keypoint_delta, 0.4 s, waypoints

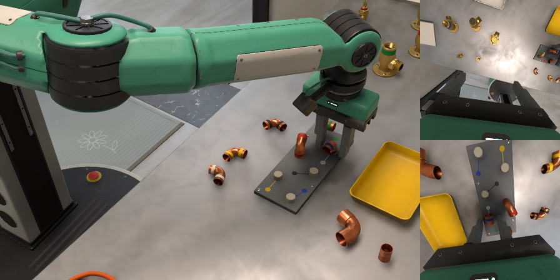R 177 659 677, -1 100 0, -80 -1 60, 33. L 243 443 974, 0 100 0, -52 0 -85, 110. Camera 688, -3 69 73, 100 5 0

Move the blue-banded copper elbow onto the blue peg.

R500500500474499521527499481 L500500500500500500500500500
